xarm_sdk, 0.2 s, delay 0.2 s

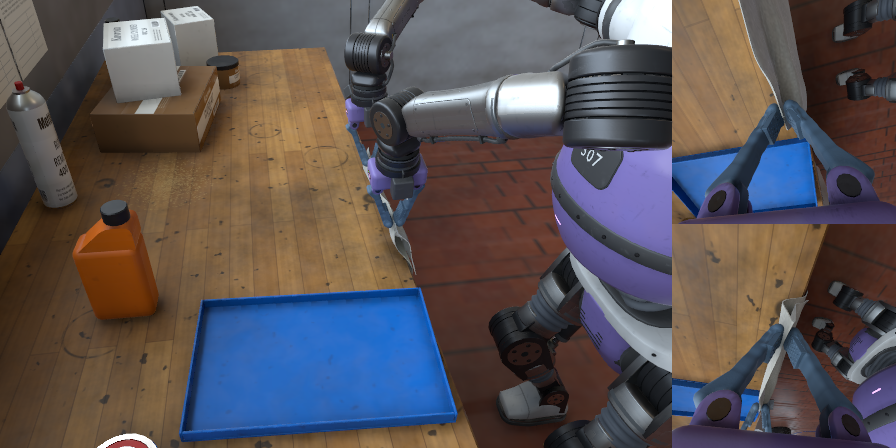R 501 -209 95, -4 7 -100, -100 0 4, 2. L 501 -7 94, -5 -17 -98, -100 0 5, 2. Camera 709 722 645, -12 -79 -60, -99 15 0
right.set_servo_cartesian([500.7, -208.9, 95.4, 177.5, 3.9, -90.2])
right.set_gripper_position(18)
left.set_servo_cartesian([501.4, -7.4, 94.5, 177.2, -9.7, -89.5])
left.set_gripper_position(19)

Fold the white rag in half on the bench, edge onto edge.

right.set_servo_cartesian([555.3, -209.4, 66.3, 175.7, 3.7, -90.3])
right.set_gripper_position(0)
left.set_servo_cartesian([555.7, -7.3, 65.8, 175.5, -9.9, -89.0])
left.set_gripper_position(8)
